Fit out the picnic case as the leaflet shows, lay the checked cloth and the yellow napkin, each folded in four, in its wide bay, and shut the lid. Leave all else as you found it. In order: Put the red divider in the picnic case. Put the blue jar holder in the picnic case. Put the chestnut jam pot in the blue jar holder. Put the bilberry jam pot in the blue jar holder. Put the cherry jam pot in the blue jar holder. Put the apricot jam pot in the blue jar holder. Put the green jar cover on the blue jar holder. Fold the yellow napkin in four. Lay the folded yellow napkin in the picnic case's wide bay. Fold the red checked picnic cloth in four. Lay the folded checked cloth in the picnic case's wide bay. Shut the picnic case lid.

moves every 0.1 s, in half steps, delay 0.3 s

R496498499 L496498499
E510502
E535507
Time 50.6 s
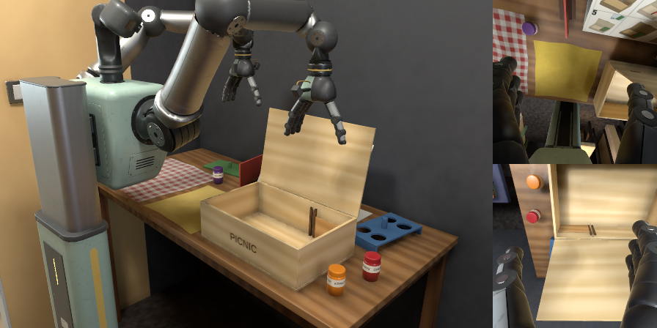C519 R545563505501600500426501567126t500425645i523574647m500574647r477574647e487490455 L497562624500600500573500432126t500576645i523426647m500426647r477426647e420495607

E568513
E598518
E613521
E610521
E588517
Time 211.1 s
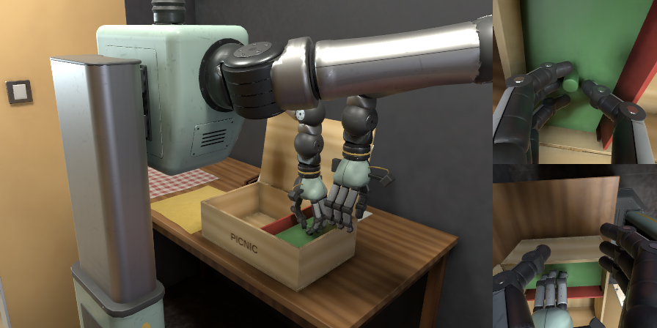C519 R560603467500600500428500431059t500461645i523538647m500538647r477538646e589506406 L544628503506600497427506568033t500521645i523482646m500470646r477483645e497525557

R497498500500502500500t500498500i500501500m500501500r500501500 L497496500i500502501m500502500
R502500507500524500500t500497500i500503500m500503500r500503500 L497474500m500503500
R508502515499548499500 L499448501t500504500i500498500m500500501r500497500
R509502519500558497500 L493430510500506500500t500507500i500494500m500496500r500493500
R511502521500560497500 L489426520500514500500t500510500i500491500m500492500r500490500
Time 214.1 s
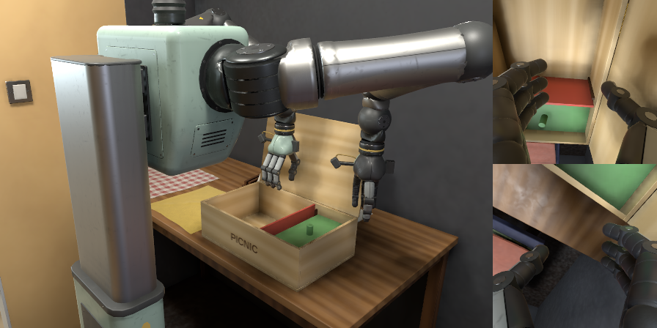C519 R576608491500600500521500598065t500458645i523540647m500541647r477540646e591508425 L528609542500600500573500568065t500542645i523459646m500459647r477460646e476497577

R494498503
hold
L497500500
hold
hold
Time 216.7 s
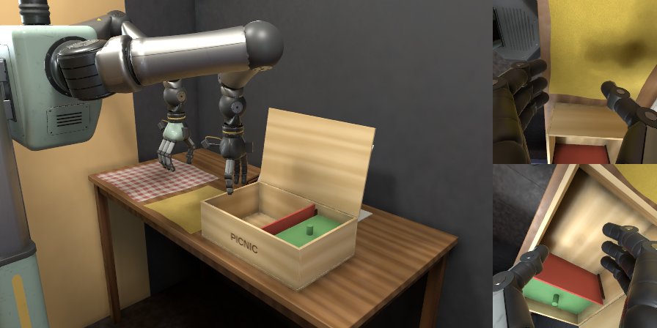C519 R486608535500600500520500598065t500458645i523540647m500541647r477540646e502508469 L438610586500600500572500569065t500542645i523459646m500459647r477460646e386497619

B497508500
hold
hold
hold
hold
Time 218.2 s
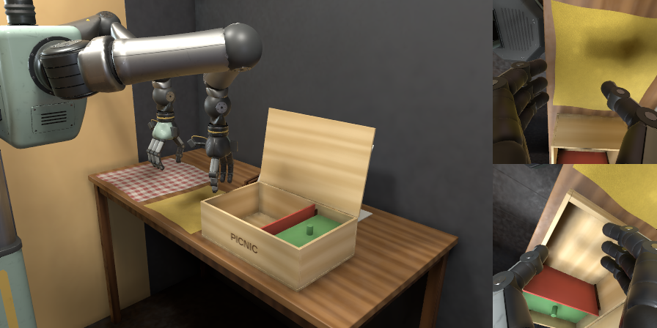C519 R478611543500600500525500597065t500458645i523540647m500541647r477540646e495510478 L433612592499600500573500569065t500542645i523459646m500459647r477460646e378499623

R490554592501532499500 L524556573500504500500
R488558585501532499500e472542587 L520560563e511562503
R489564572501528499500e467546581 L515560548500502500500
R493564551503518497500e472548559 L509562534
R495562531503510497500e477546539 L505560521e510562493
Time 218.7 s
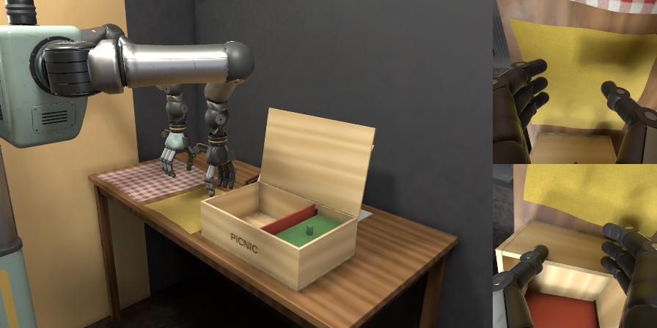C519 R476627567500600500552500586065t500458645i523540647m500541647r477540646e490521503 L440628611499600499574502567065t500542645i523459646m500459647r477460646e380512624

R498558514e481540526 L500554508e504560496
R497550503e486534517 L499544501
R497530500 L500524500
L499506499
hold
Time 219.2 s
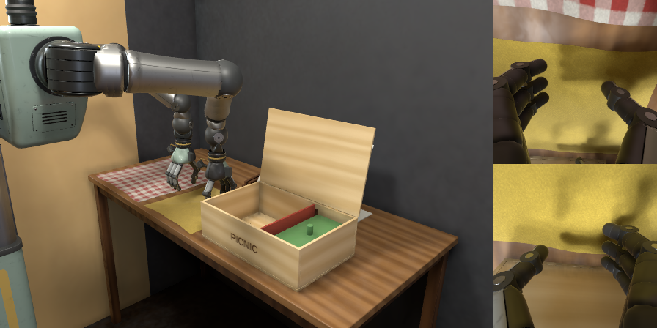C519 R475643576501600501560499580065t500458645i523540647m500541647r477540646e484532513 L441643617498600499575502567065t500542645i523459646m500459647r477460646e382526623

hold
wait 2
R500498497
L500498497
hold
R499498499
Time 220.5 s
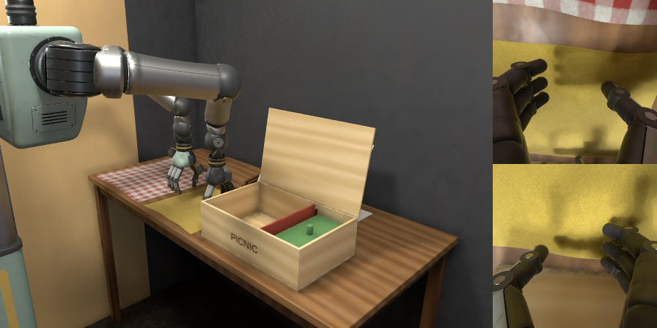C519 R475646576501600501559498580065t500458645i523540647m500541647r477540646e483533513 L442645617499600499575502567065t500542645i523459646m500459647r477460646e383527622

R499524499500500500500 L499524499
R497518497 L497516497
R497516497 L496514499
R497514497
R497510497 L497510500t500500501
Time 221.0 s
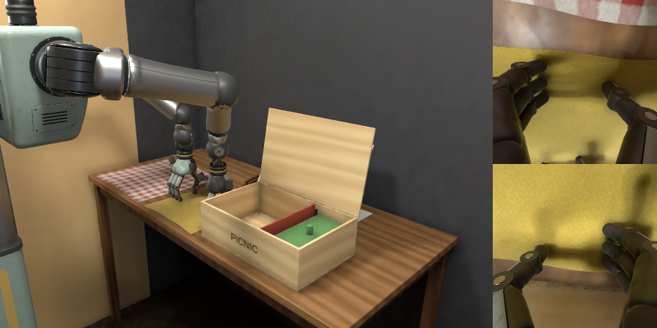C519 R476652576501600502559498581065t500458645i523540646m500540646r477540646e482538514 L442652617499600499575501567065t500542644i523460646m500459646r477460646e384533620

R497508497i500501501 L497508500r500499501
Rt500499501
Rr500501501 L496508499t500501501
Ri500502501m500501501
Lt500502501
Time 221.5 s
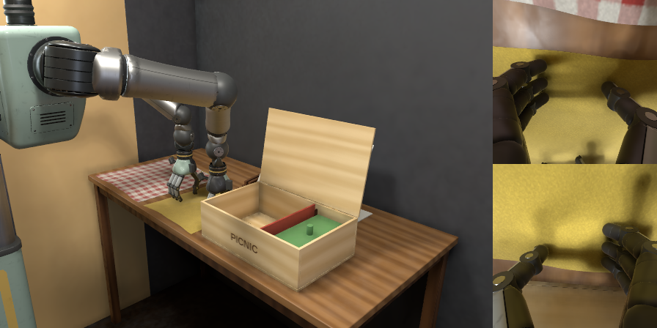C519 R476652576501600502559498581065t500458645i523540646m500540646r477540646e482538515 L442652617499600499575501567065t500542645i523459646m500459646r477459646e384533620

R497508497r500501500
R497506497t500503500i500497500m500497500r500497500 L496508499t500497500i500504500m500504500r500503500
Rt500505500i500495500m500495500r500495500 L496506499t500495500i500505500m500505500r500505500
R497504497 L496504499
Rt500505500i500495500m500495500r500495500 Lt500495500i500505500m500505500r500505500
Rt500505500i500495500m500495500r500495500 Lt500495500i500505500m500505500r500505500
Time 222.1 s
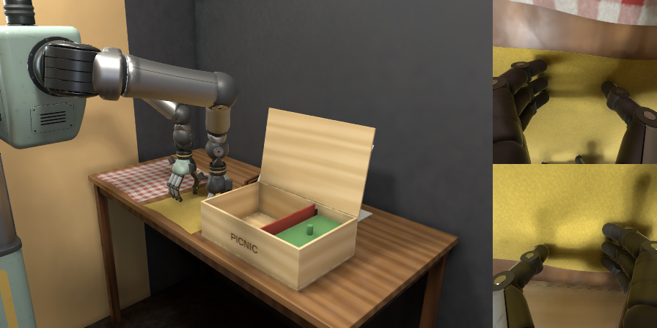C519 R476652577501600502559498581062t500459645i523538647m500539647r477538647e482538515 L442652617500600499575501567061t500541645i523462646m500462647r477461646e384533620

Rt500505500i500495500m500495500r500495500 Lt500495500i500505500m500505500r500505500
Rt500505500i500495500m500495500r500495500 Lt500495500i500505500m500505500r500505500
Rt500505500i500495500m500495500r500495500 L497502497t500495500i500505500m500505500r500505500
Rt500505500i500495500m500495500r500495500 L497504497t500495500i500505500m500505500r500505500
Rt500505500i500495500m500495500r500495500 Lt500495500i500505500m500505500r500505500
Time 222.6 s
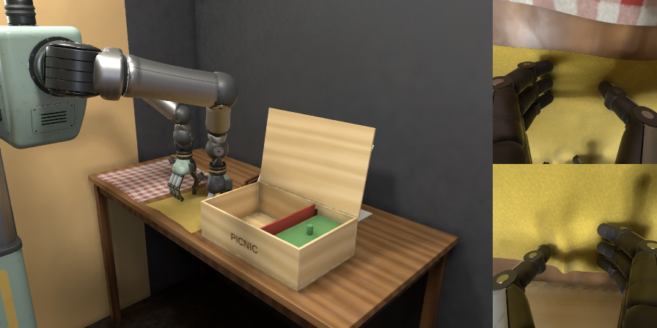C519 R475652577501600502559498581052t500463645i523533647m500534647r477533647e482538515 L442652617499600499575501567053t500537645i523468646m500467647r477467646e384533620

Rt500505500i500495500m500495500r500495500 Lt500495500i500505500m500505500r500505500
R498504496t500506500i500495500m500495500r500495500 Lt500495500i500505500m500505500r500505500
Ri500495500m500495500r500495500 Lt500495500i500505500m500505500r500505500
Rt500506500i500495500m500495500r500495500 Lt500495500i500505500m500505500r500505500
Rt500506500i500495500m500495500r500495500 Lt500495500i500505500m500505500r500505500
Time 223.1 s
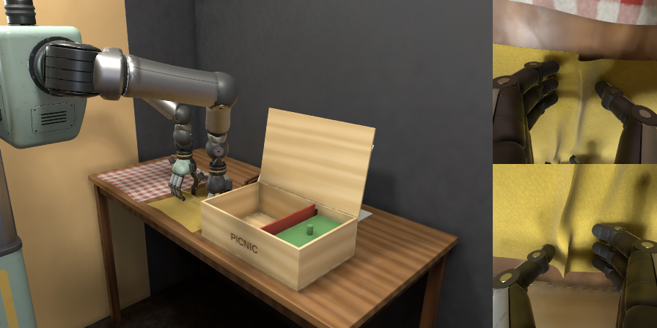C519 R475652577501600501559499581040t500469645i523527647m500527647r477527647e482538515 L442652617500600499575501567041t500533645i523475646m500474647r477474646e384533620

Rt500506500i500495500m500495500r500495500 Lt500495500i500505500m500505500r500505500
Rt500506500i500495500m500495500r500495500 Lt500495500i500505500m500505500r500505500
Rt500506500i500495500m500495500r500495500 Lt500495500i500505500m500505500r500505500
Rt500506500i500495500m500495500r500495500 Lt500495500i500505500m500505500r500505500
Rt500506500i500495500m500495500r500495500 Lt500495500i500505500m500505500r500505500
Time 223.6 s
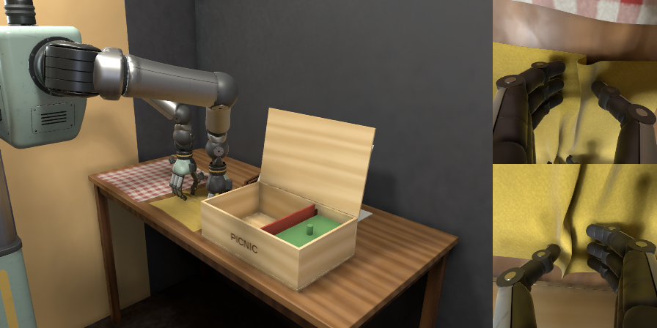C519 R475652576500600501559499581029t500475645i523521647m500521647r477521647e482538515 L442652617500600499575501567030t500529645i523482646m500480647r477480647e384532620

Rt500505500i500495500m500495500r500495500 Lt500495500i500505500m500505500r500505500
Rt500505500i500495500m500495500r500495500 Lt500495500i500505500m500505500r500505500
Rt500505500i500495500m500495500r500494500 Lt500495500i500505500m500505500r500505500
Rt500505500i500495500m500495500r500494500 Lt500495500i500505500m500505500r500505500
Rt500505500i500495500m500494500r500494500 Lt500495500i500505500m500505500r500505500
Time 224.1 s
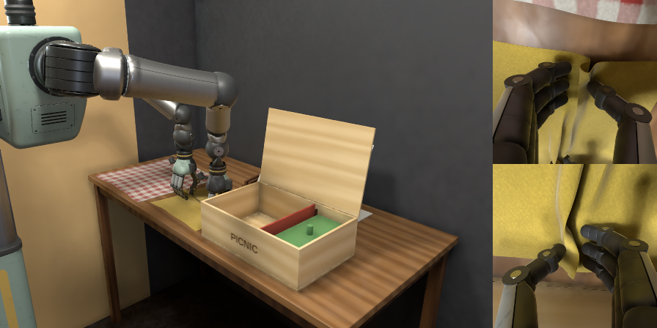C519 R475652577500600501559499581016t500481645i523514647m500515647r477515647e482538515 L442652617500600499575501567018t500523645i523488647m500487647r477486647e384533620

Rt500505500i500495500m500494500r500494500 Lt500496500i500505500m500505500r500505500
Rt500505500i500495500m500494500r500494500 Lt500496500i500505500m500505500r500505500
Rt500505500i500495500m500494500r500494500 L494504500500500500500t500496500i500505500m500505500r500505500
Rt500505500i500494500m500494500r500494500 Lt500496500i500505500m500505500r500505500
R500504494t500503500i500494500m500498500r500494500 Lt500496500m500505500r500505500
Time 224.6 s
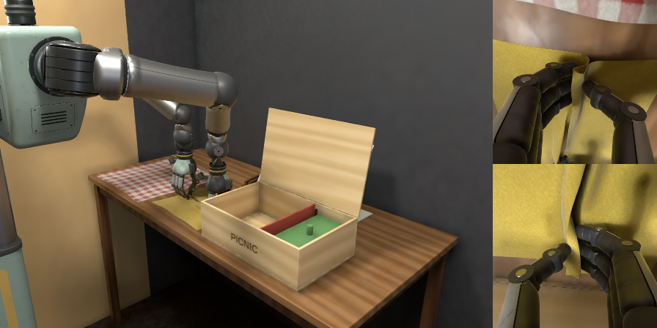C519 R475652577501600502559498581003t500487645i523508647m500508647r477507647e482538515 L442652617499600499575501567005t500517645i523495647m500494647r477493647e384533620

Ri500499499m500497499r500498499 Lt500495500
Rt500508497i500496498m500493497r500496498 Lm500501500r500503500
Rt500513494i500494497m500490496r500495497 Lt500495498i500503499m500504498r500503499
R500504494t500516493i500492497m500489496r500493497 Lt500490496i500505498m500508497r500505498
L497504500t500486494i500506497m500511496r500508497
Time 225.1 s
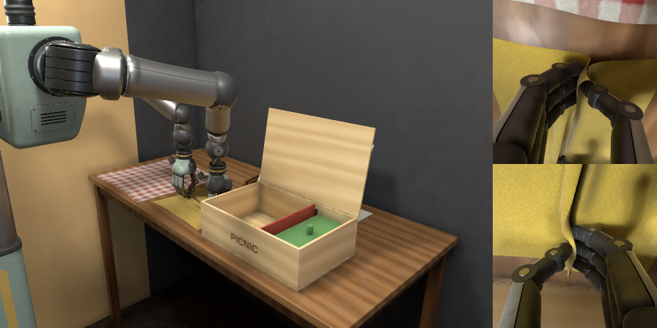C519 R475652577500600502559498581001t500489646i523504647m500507648r477501647e482538515 L442652617500600499575501566001t500515646i523500647m500496648r477498647e384532621

Rr500496498 Lt500486494i500505497r500507497
hold
hold
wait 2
R500482497 L496482499
R499462499 L497460497501500501500
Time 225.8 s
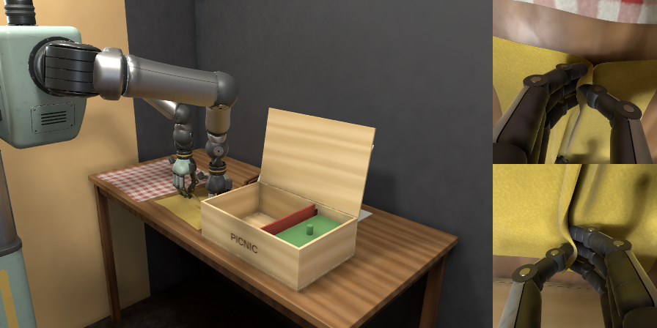C519 R475652577501600502559498581000t500490645i523501646m500507648r477497645e482538515 L442652617500600499575501566000t500514645i523505644m500496648r477501646e384532620

R497452503i500496498 L501450496
R493456499m500488495 L500456494i500501500m500511495
R496472499499500499500 L498472496
L499490499499500501500
hold
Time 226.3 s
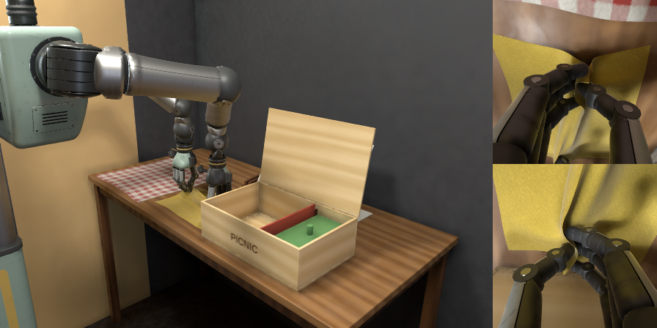C519 R475643577501600501559498581000t500491645i523499645m500508648r477497644e484533513 L442642616499600500575501566000t500512645i523506644m500495648r477505644e383526622

hold
R499498499
hold
hold
R497498497
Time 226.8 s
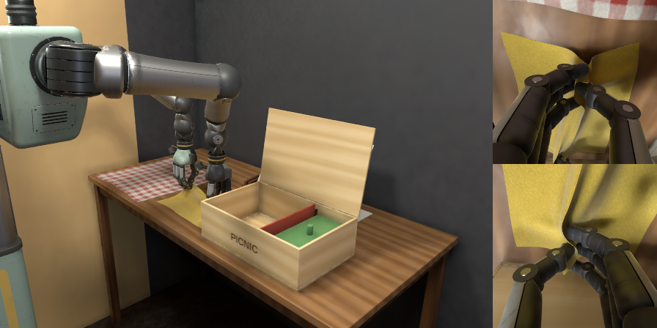C519 R475643577501600501559499581000t500491645i523499645m500508648r477497644e484532513 L443642616498600499575502566000t500512645i523506644m500495648r477505644e383526622

hold
hold
hold
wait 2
R494472494500494500500 L493472493
R488446492500488500500e508460491 L488444489
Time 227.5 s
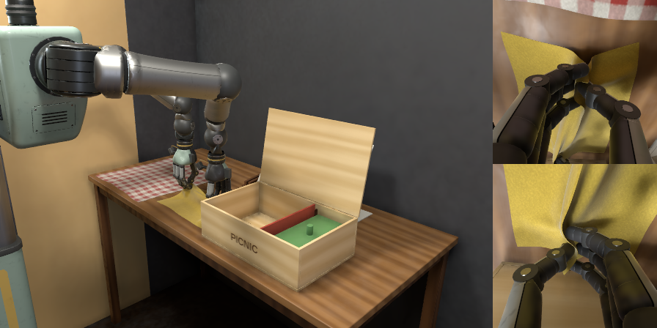C519 R475642577501600501559499581000t500491645i523499645m500508648r477497644e484532513 L443642616498600499575502566000t500512645i523506644m500495648r477505644e383526622

R484424488501486501500 L484420485
R478412482500482503500 L478408479
R470406474499478501500 L467404468500500500500
R458414463499476501500 L455414457e464440518
R444428452496484504500e507444479 L439432445494498506500e468454514
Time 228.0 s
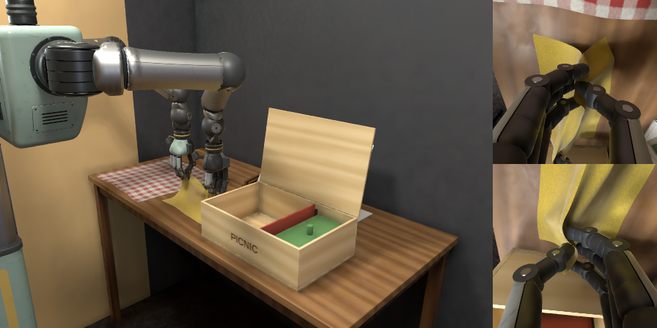C519 R472627574500600502550499587000t500491645i523499645m500508648r477497644e487522509 L439626613499600499575501566000t500512645i523506644m500495648r477505644e378515626

R431446442492494509500e501446487 L428452434490496510500e472474512
R423470435489498512500e503472489 L419474428489494512500e473490513
R419488431488500513500e504496490 L416490426489494512500
R418498430489500512500e505508489 L416500426489496512500
R420500430490500510500e504510493 L418502427489496512500
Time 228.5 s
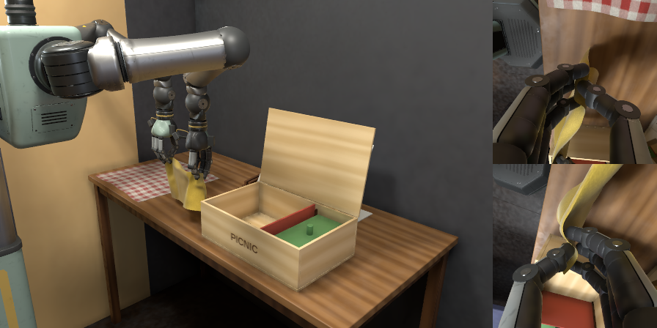C519 R456610560495600497538505592000t500491645i523499645m500508648r477497644e489509502 L422610598494600495573508568000t500512644i523507644m500494648r477505644e368504631

R428498437490500510500 L425500434490498510500
R438498446492500509500 L435498441493498507500
R448500456493500507500 L445502450495498509500
R461498468494500506500 L461500466494498506500
R478500482 L478500479
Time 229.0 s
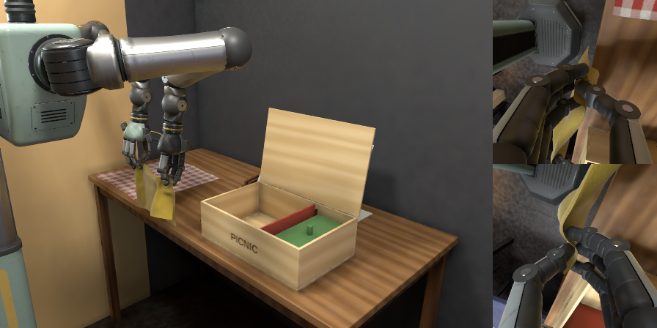C519 R436610543486598488537516591000t500491645i523499645m500508648r477497644e490512500 L401610579486598486570520569000t500512644i523507644m500494648r477505644e363507634

hold
L499498499
R499498499
hold
hold
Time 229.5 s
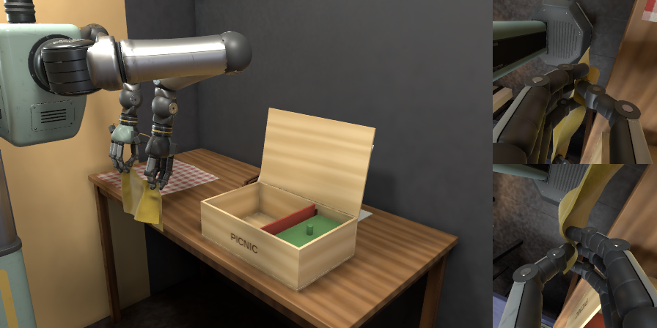C519 R431610538484598486537519591000t500491645i523499645m500508648r477497644e490513500 L396611575483597484568523569000t500512644i523507644m500494648r477505644e363508634

hold
hold
hold
R499528499499506499500 L499528499
R497562497497510497500 L497560500
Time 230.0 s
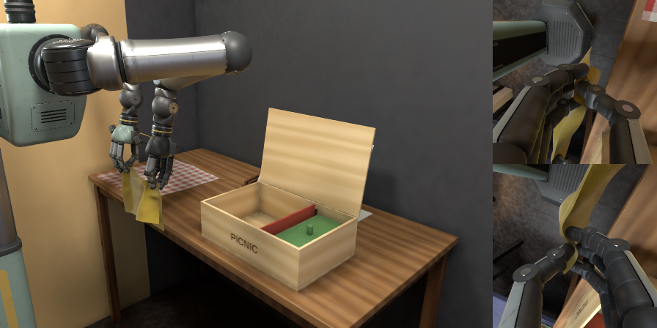C519 R430610538483598486537519591000t500491645i523499645m500508648r477497644e490513500 L396610575483597484568523569000t500512644i523507644m500494648r477505644e363508634

R500588497498512496500e495556517 L497588500501500501500
R503600500498516496500e493558513 L500600503e524564492
R513600510498516496500 L512600514e522560488
R529590525500514494500 L529588530503500497500e521548487
R549564544504508493500 L548562548504500496500
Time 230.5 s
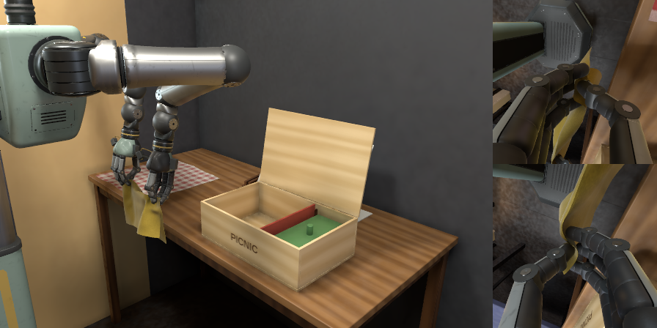C519 R431628538484598485546521586000t500491645i523499645m500508648r477497644e489524504 L396628575482597484568524569000t500512644i523507644m500494648r477505644e367520633

R568532559507504493500 L564532563507500493500
R575516569508500494500 L573514572507500493500
R577512570508500494500 L574512573507500493500
R577510567507500493500e487498529 L574512570507500493500
R577512567507500493500e484496532 L571514570507500493500
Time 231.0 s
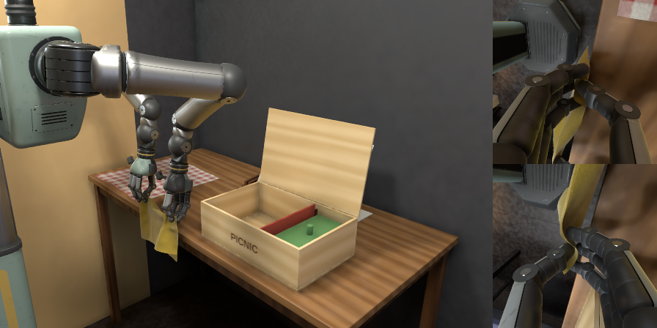C519 R446643552488599489553516583000t500491645i523499645m500508648r477497644e487532507 L411643589486598488569519570000t500512644i523507644m500494648r477505644e372527630

R572512566507500493500e481502534 L570512569507500493500
R568514559507500493500e481510532 L562512565507500493500
R556510548506500494500e481508532 L552510552506500494500
R541506536504500496500 L539508540504500496500
R523502519 L520502522
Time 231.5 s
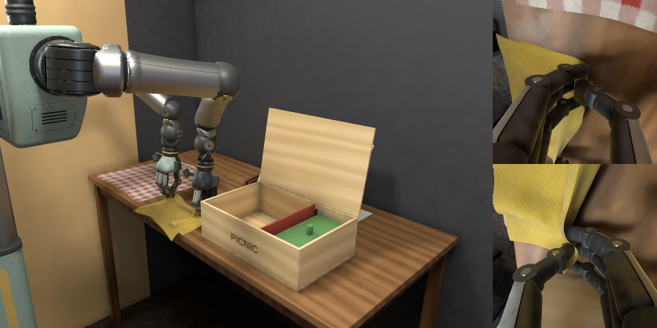C519 R466647571494600494554508584000t500491645i523499645m500508648r477497644e483532515 L431647608491599493570511571000t500511644i523507644m500494648r477505644e379529625

R506500503
hold
hold
hold
hold
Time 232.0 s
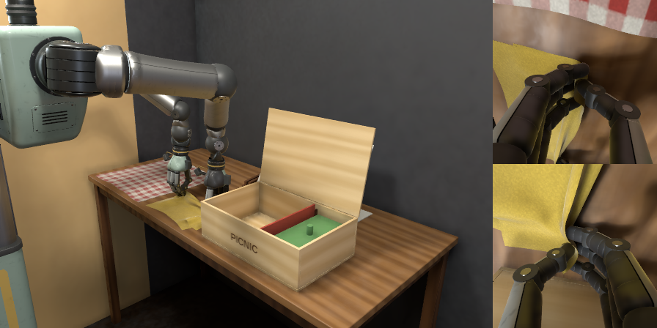C519 R472648576496600496554506584000t500491645i523499645m500508648r477497644e481533518 L436648614493600494570509571000t500511644i523507644m500494648r477505644e382530623

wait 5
Rt500508495i500502499m500492496r500503500 Lt500493496i500494501m500507496r500496500
Rt500499498i500510501m500501498r500512502 Lt500500499i500485503m500497498r500486502
Rt500492499i500515501m500507498r500518502 Lt500506501i500479503m500491498r500482502
R499498499t500491501i500515502m500508499r500517502 Lt500507501i500482502m500490498r500481502
Rt500491501i500510501m500508500r500511501 Lm500491500r500489501
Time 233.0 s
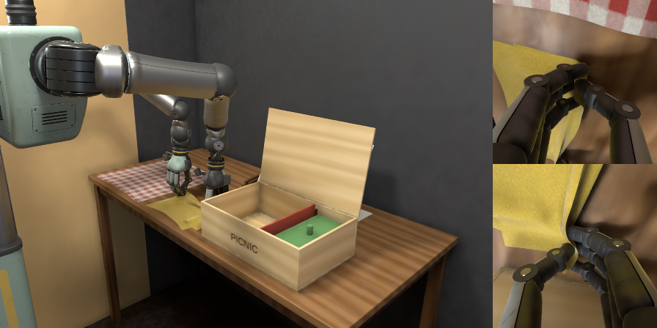C519 R472648576496600496554506584000t500491644i523504645m500509647r477502645e481533518 L436648614493600494570509571000t500511644i523499645m500493647r477498645e382530623

Rt500495500m500504500 Lm500495500
Rt500498500i500501500
R500496500 L500496500
R512484511 L510488510
R522468521 L520474519
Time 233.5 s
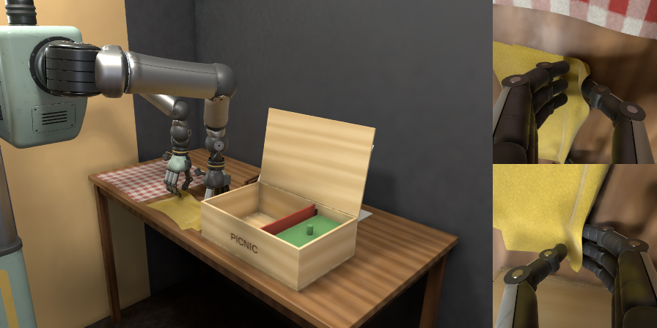C519 R472648576496600496554506584016t500482645i523516647m500516646r477516647e481533518 L436648614493600494570509571016t500518645i523485646m500484646r477484647e382530623

R517452519 L520460519
R503446508500494500500t500498500i500502500m500502500r500502500 L514452511500502500500t500502500i500498500m500498500r500498500
R471452489501468499500t500494500i500506500m500506500r500506500 L506452494499520499500t500505500i500494500m500495500r500494500
R438468469503438497500t500491500i500509500m500509500r500509500e508462491 L497460475497542497500t500509500i500491500m500492500r500491500
R418484458506420497500t500489500i500511500m500511500r500511500e506462494 L492474459497562494500t500511500i500489500m500489500r500489500e500478503
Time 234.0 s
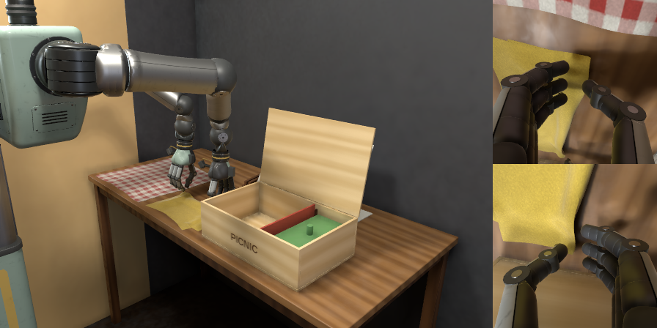C519 R475638579496600496550505587018t500481645i523517647m500517646r477517647e481528519 L441639618493600494572509569018t500518645i523484646m500483646r477483647e383526622

R408490457506414497500t500488500i500512500m500512500r500512500 L492486451497574494500t500512500i500488500m500488500r500488500
R401498459504412496500t500487500i500512500m500512500r500512500 L499498446496578496500t500513500i500488500m500488500r500488500
R400504463504410496500t500487500i500512500m500512500r500512500 L509502447494580494500t500513500i500488500m500488500r500488500e519502485
R403510463504412496500t500489500i500510500m500510500r500510500e478490532 L513508449494578494500t500511500i500489500m500490500r500490500e521508478
R401512464506412497500e482508530 L516514449496578496500t500508500m500493500r500493500e532508472
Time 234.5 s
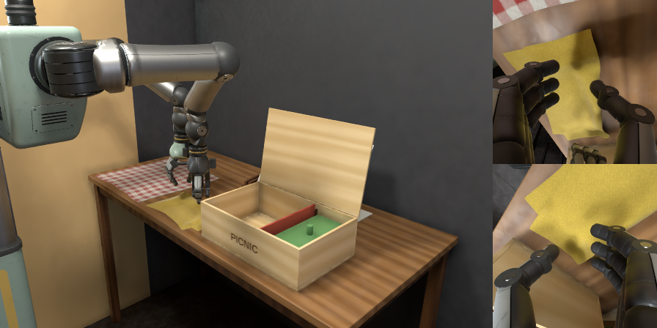C519 R451635569502600501475500597048t500467645i523532647m500532646r477532647e482518518 L440635606495600495599506512047t500533645i523468647m500468646r477468647e384518622

R409514471504412498500e482524524 L511518447496568496500i500496500e529518475
R423518479503420497500 L504520449496554496500e517522483
R458526504503450497500 L495524456497530497500e511524488
R491530524 L485526464
R503520523500498500500 L489516476
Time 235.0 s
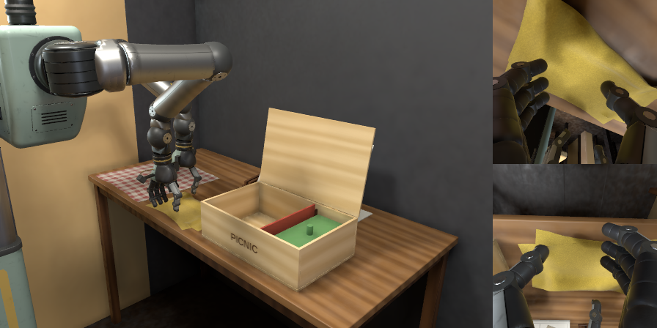C519 R428639561503600507414499551064t500458645i523540647m500540646r477540647e476520526 L443640592495600494588501453064t500542645i523460647m500460646r477460647e390521616

hold
L500498497501500499500
hold
hold
L497498500 B500501499
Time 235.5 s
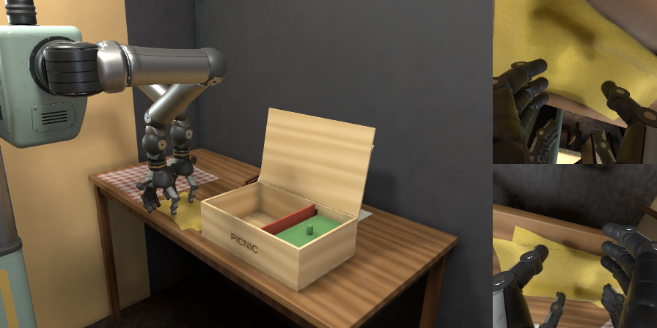C519 R429643565503600508412499548065t500458645i523540647m500540646r477540647e474523528 L442643588496600494588501452065t500542645i523460647m500460646r477460647e390524615

B503508491
B509520476
B516533460
B521544448
B523550441
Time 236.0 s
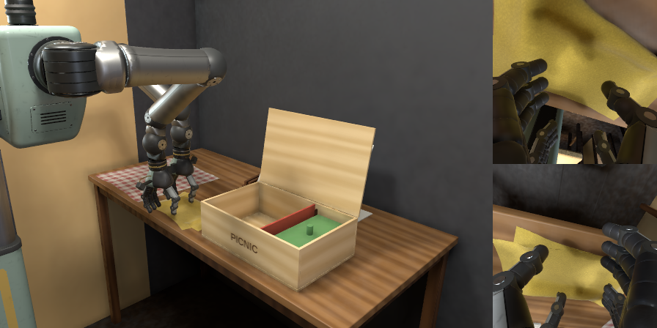C519 R430643566503600508414499551065t500458645i523540647m500540646r477540647e473523528 L443643589496600495586501449065t500542645i523460647m500460646r477460647e393524618

B524551439
B522547444
B519540451
B513528465
R499498493502500501500 B507515481
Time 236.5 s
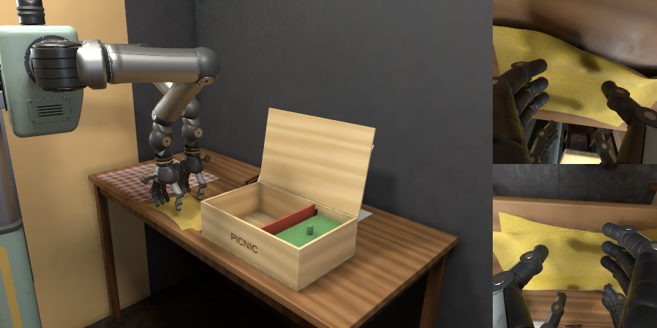C519 R434643578505600506427499568065t500458645i523540647m500540646r477540647e469523530 L452643597495600495573501432065t500542645i523460647m500460646r477460647e409524635

hold
hold
hold
hold
hold
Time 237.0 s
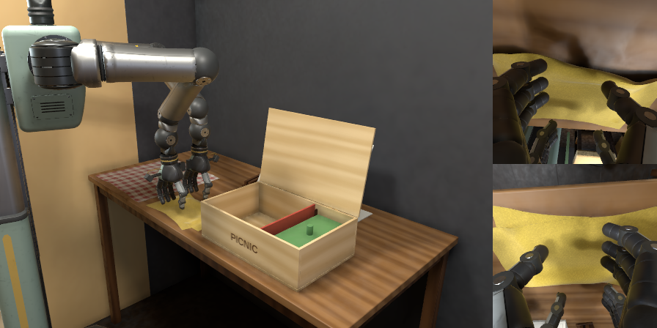C519 R436643579505600507432498573065t500458645i523540647m500540646r477540647e468523530 L455643598494600496568501427065t500542645i523460647m500460646r477460647e415524639

hold
hold
hold
hold
R500514500501502498500 L493514492499502502500
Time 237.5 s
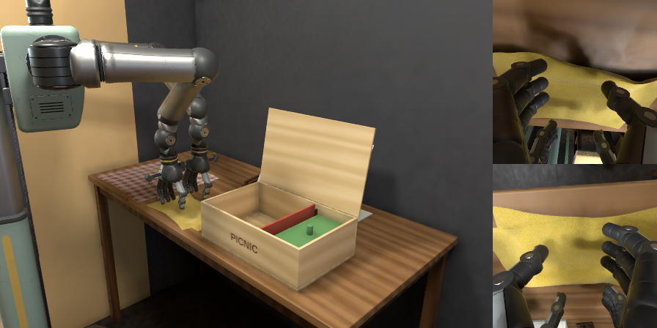C519 R436643580505600506432499573065t500458645i523540647m500540646r477540647e468523530 L456643598494600496569501427065t500542645i523460647m500460646r477460647e415524639

R503536504502506496500 L487536481498506504500
R503544504 L485544480498506504500
R502536501503502499500 L492534489499504502500
R500524500 L496520498
R498516499 L496512500
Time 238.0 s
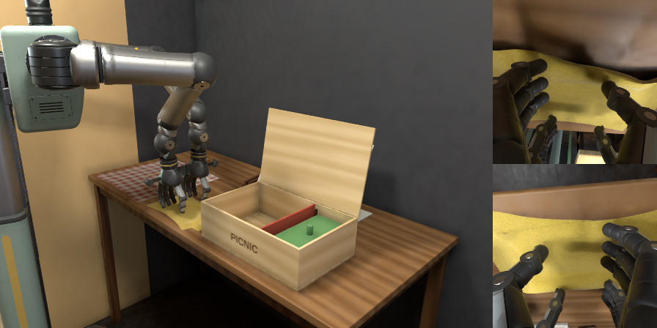C519 R437649580506600507434499575065t500458645i523540647m500540646r477540647e467529531 L454649595492600495566502425065t500542645i523460647m500460646r477460647e416529636

R499514497 L498510499
R500510496i500502501
R501508494i500503502 L497508501
R500506496i500503502 L497506501i500500501
R500504496497500496500i500503502 L497504501
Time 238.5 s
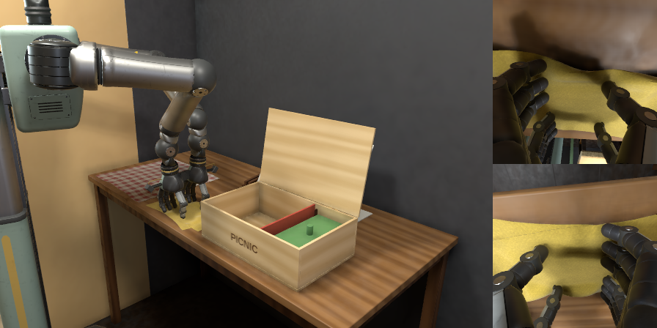C519 R437652581505599509434497575065t500458645i523539645m500540646r477540647e467531530 L454652594492600495566502425064t500542645i523459646m500460646r477460647e416531635

Ri500503502
Ri500503502 Lt500501500
Ri500503502
Rt500501500i500502502 Lt500500501i500500501m500501500
Rt500504500i500497501m500496500r500496500 Lt500496500i500504501m500504500r500504500
Rt500505500i500495500m500495500r500495500 Lt500495500i500505501m500505500r500505500
R497504496t500505500m500495500 L497504501m500505500
Rt500505500i500495500m500495500r500495500 L497502501t500495500i500505500m500505500r500505500
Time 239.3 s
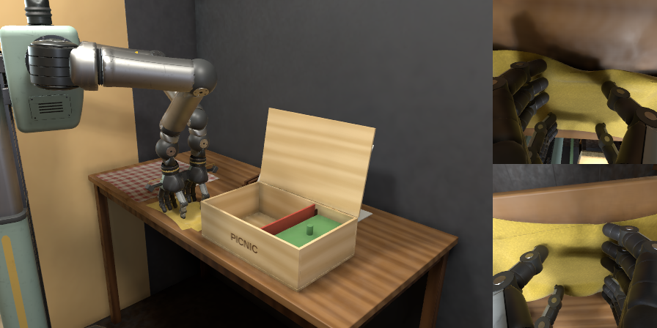C519 R437652580505599509434497575064t500458645i523540646m500540647r477540647e467531530 L454652594492600495566502425064t500542645i523459646m500460646r477460647e416531635

Rt500505500i500495501m500495500r500495500 L498502499t500495500i500505500m500505500r500505500
Rt500505500m500495500r500495500 Lt500495500i500505500m500505500r500505500
Rt500505500m500495500r500495500 Lt500495500i500505500m500505500r500505500
Rt500505500m500495500r500495500 Lt500495500m500505500r500505500
Rt500505500i500495500m500495500r500494500 Lt500495500i500505500m500505500r500505500
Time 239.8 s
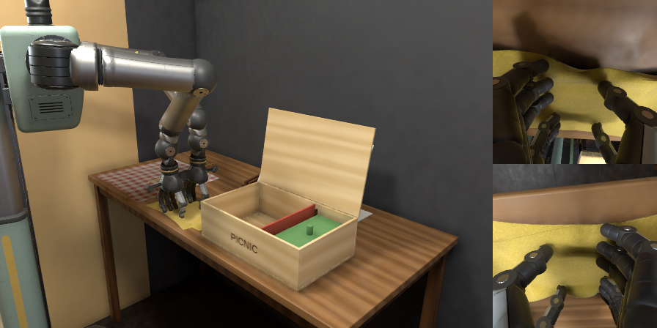C519 R437652580506599509434497575050t500465645i523538646m500533647r477533647e467531530 L453652595492600495566502425051t500537645i523462646m500467647r477467647e416531635

Rt500505500m500495500r500494500 L498504499t500495500m500505500r500505500
Rt500505500m500495500r500494500 Lt500495500i500505500m500505500r500505500
Rt500505500i500495501m500495500r500494500 Lt500495500m500505500r500505500
Rt500505500m500495500r500494500 Lt500495500m500505500r500505500
Rt500505500m500495500r500494500 Lt500495500i500504501m500505500r500505500
